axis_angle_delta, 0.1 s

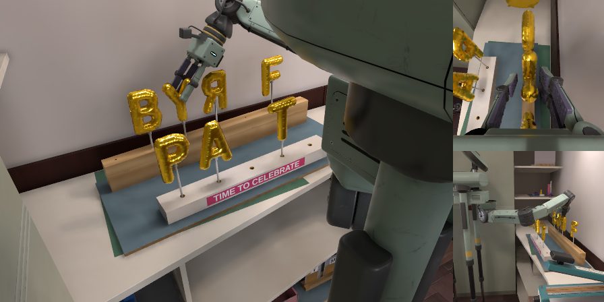R 790 74 223, -6 66 -75, 100 8 0, 42. Camera 2 301 544, 78 -34 -53, -43 -90 -6

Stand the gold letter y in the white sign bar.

position: 0.1 0.0 0.0; gripper: 1.4
